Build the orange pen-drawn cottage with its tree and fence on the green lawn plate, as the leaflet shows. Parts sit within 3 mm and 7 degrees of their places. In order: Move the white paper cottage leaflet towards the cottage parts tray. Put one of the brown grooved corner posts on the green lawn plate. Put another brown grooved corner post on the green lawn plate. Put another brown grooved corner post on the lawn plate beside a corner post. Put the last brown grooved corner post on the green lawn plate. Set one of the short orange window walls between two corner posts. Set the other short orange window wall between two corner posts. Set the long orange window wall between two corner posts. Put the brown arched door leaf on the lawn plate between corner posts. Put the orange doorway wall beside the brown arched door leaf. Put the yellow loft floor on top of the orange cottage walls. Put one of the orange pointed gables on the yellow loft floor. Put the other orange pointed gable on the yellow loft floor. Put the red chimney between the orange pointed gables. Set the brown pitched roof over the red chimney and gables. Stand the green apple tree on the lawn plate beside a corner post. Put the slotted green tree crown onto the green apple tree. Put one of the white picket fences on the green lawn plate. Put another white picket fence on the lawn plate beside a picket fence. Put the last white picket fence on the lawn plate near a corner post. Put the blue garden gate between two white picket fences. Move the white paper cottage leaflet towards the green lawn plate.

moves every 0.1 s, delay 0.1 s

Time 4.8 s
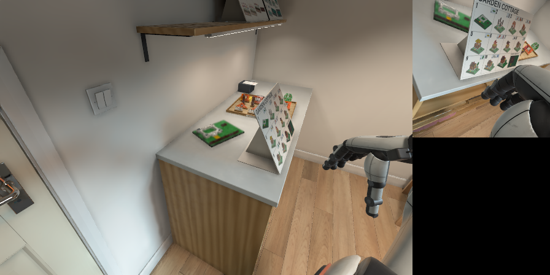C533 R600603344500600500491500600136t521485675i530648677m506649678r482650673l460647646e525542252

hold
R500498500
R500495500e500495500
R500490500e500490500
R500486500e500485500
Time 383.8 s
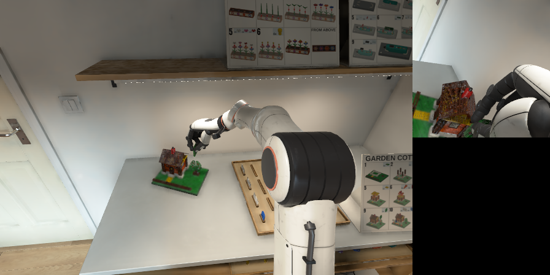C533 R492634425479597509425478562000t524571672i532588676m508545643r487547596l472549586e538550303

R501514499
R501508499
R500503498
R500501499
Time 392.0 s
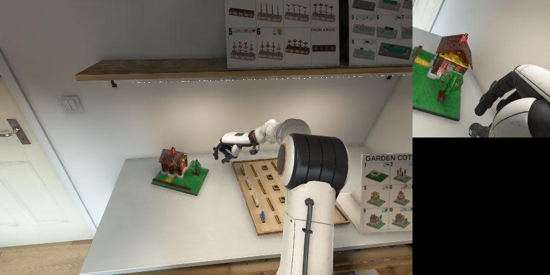C533 R531656433477597508419476554000t527568673i530608678m507543633r487547596l472549586e553564320

R545512509501482502500m501498493
R541512508500483502500m501498493
R536509507500487501500
R529507505500490501500m500498493
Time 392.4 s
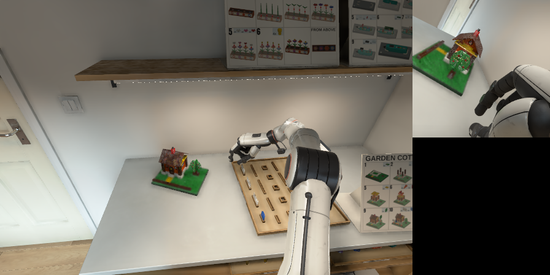C533 R549661436473596504409473532000t527568672i530608678m508543632r487547596l472549586e565583333

R520505503500493501500
R510504502
R503501501m501498493
Rm501498493
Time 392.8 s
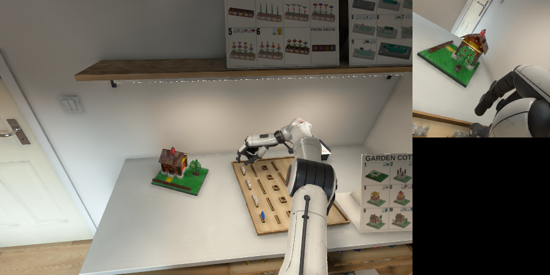C533 R555663437472596502408472526000t527568672i530608678m507544631r487547596l472549586e568593337

R500498499500499499500
Rm500498493
R499499499500500500500
hold
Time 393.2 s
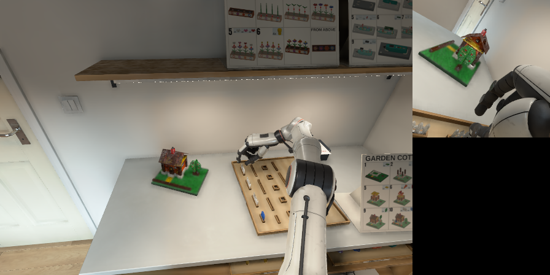C533 R555663437472596502407473526000t527568672i530608678m507544630r487547596l472549586e568593337

Rm501498493
R499503499m501498493
R498507499
R498513499m500498493
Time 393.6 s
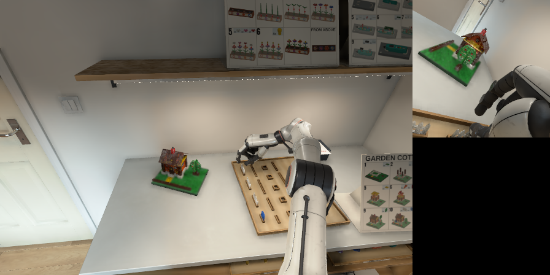C533 R555664438472596502407473526000t527568672i530608678m508544628r487547596l472549586e568593338

R499517499
R500516498
R500509499m501498493
R500503499
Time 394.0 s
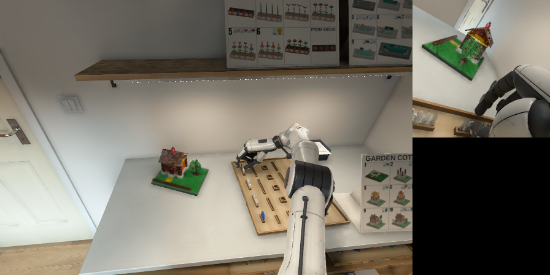C533 R554671437472596501407472526000t526568673i530608678m507544627r487547596l472549586e569595338

hold
Rm500499493
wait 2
Rm501499493
R499498499
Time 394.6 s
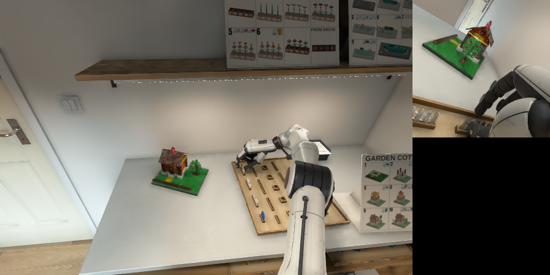C533 R554671437472596502407472526000t526568673i530608678m507544624r487547596l472549586e569596338

R498498499m501499493
hold
Rm500499493
hold
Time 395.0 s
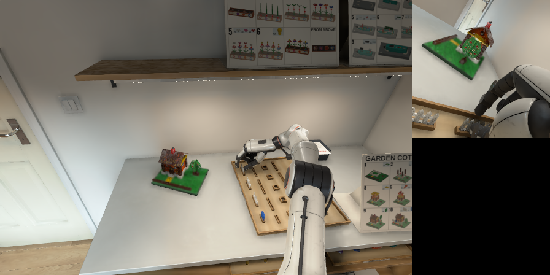C533 R554671437472596502407473526000t526568673i530608678m507545620r487547596l472549586e568595338

Rm501499493
Rt498505498i501493501m501500494
Ri502486498m501500494
Rt498504498i501485498
Rt497504498i500486497m500499494
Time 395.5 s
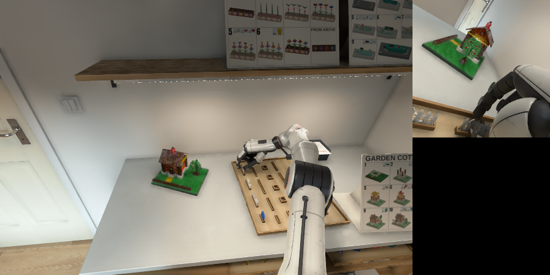C533 R554671437472596502407473526000t527570672i532595677m507546618r487547596l472549586e568595338

Rt495506496i499488497m500500493
Rt494507496i499488497
Rt493508495i499487496m501500494
Rt494509495i499486495m501500494
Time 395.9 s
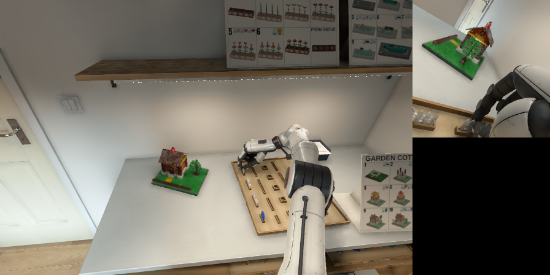C533 R554671437472596502407472526000t524571670i531588676m507547615r487547596l472549586e568595338

Rm501500494
Rt496510497m501500494
Rt497510497m501500494
hold
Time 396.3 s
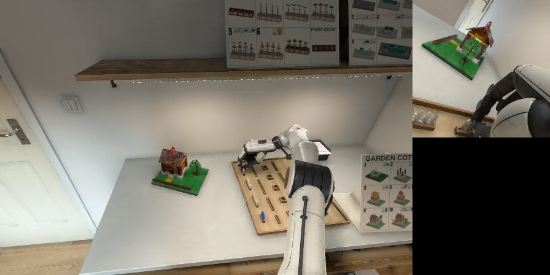C533 R554671437472596502407472526000t523571671i531587675m507548613r487547596l472549586e568595338

hold
R500495499
R499490499
R497485498500503500500
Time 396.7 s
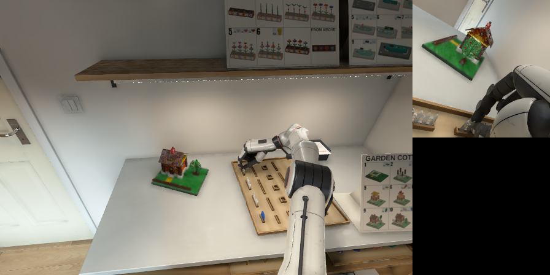C533 R554670437472596502407473526000t523571672i531587675m507549612r487547596l472549586e568595338

R494482497498506500500
R491484495496509499500
R488488495493512498500
R485491494491515498500
